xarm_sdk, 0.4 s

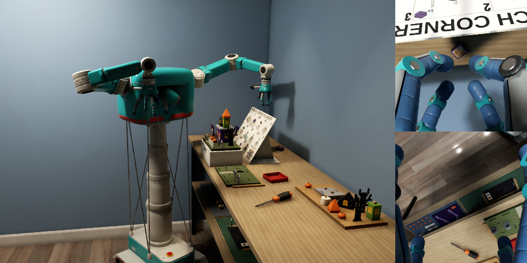R 380 -296 365, 0 1 -100, 29 96 1, 126, tips 0 -73 123, 72 0 123, 0 72 123, -72 0 123. L 341 591 307, -1 1 -100, -99 -14 1, 26, tips 0 20 123, 19 0 123, 0 -20 123, -20 0 123. Base. Camera 1756 -1182 658, -74 63 -23, 65 76 0
right.set_servo_cartesian([380.2, -296.4, 364.8, 179.6, 0.1, 162.9])
right.set_gripper_position(850)
right.move_thumb(0.0, -72.6, 123.2)
right.move_index(72.4, 0.0, 123.3)
right.move_middle(0.0, 72.4, 123.3)
right.move_ring(-72.4, 0.0, 123.3)
left.set_servo_cartesian([340.7, 591.3, 307.4, 179.5, 0.4, -82.0])
left.set_gripper_position(175)
left.move_thumb(0.0, 19.6, 123.2)
left.move_index(19.4, 0.0, 122.8)
left.move_middle(0.0, -19.8, 122.8)
left.move_ring(-19.6, 0.0, 122.9)
base.move(0.0, 0.0, 0.0)

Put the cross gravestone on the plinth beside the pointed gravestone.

right.set_servo_cartesian([382.2, -296.4, 364.2, 179.6, 0.0, 162.9])
left.set_servo_cartesian([343.5, 590.5, 306.8, 179.4, 0.4, -82.0])
left.move_thumb(0.0, 19.7, 123.2)
left.move_index(19.5, 0.0, 122.8)
left.move_middle(0.0, -19.5, 122.8)
left.move_ring(-19.8, 0.0, 122.8)
base.move(-14.7, -2.1, 6.3)
